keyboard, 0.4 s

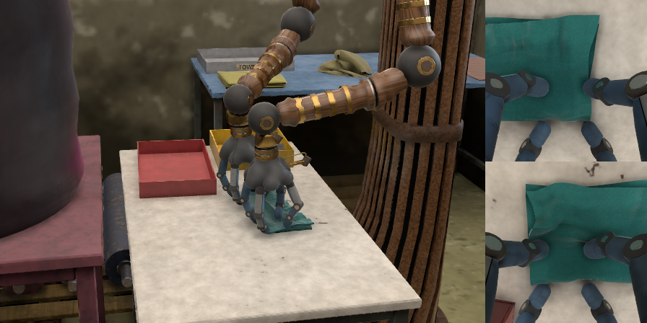R 22 777 1820, 9 99 4, -41 8 -91, 65, tips 0 -42 179, 42 0 179, 0 42 179, -42 0 179. L 87 778 1644, 10 99 4, 91 -7 -42, 64, tips 0 42 179, 42 0 179, 0 -42 179, -42 0 179. Base. Camera 808, 0 35 94, 100 -1 0

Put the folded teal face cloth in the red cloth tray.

R> d3 f15 s1 l1 x31 thumb 0 17 -7 index -25 0 -11 middle 0 -25 -11 ring 26 0 -11 L> d2 f14 w3 x32 thumb 0 -18 -8 index -26 0 -12 middle 0 25 -11 ring 24 0 -11
